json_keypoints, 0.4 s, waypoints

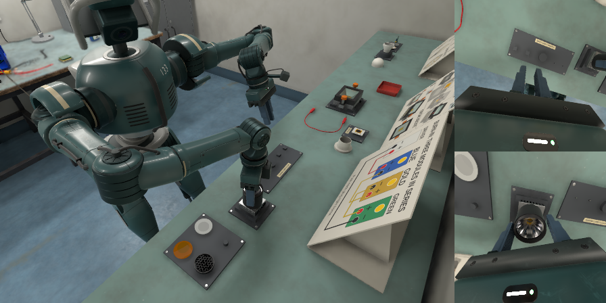R 457 37 81, 1 1 -100, -42 91 1, 64. L 353 272 159, 34 5 -94, 14 -99 0, 18. Base. Camera 728 -381 671, -49 57 -66, 77 63 -3
{"right": {"points": [455.1, 35.6, 201.1, 474.3, -1.2, 80.9, 439.1, 75.4, 81.4]}, "left": {"points": [312.7, 266.1, 271.5, 355.6, 253.1, 158.5, 350.4, 291.2, 158.7]}, "base": [0.0, 0.0, 0.000]}

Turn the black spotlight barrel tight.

{"right": {"points": [455.0, 36.2, 201.0, 453.4, 0.4, 80.6, 460.0, 74.4, 81.5]}, "left": {"points": [312.7, 266.3, 271.4, 355.6, 253.3, 158.4, 350.4, 291.4, 158.6]}, "base": [0.0, 0.1, 0.000]}
